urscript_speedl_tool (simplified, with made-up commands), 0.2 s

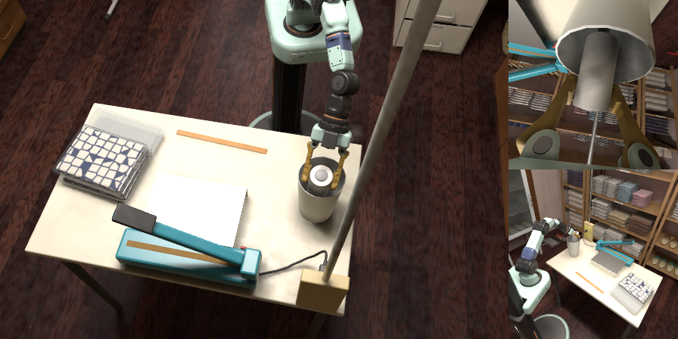R 135 952 524, -21 72 -66, 95 0 -30, 50. Camera 1891, -2 87 50, 100 2 0

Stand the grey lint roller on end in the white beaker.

speedl(in_tool([0.013, 0.002, 0.016, 0.00, 0.00, 0.00]), a=5)
rq_move(153)
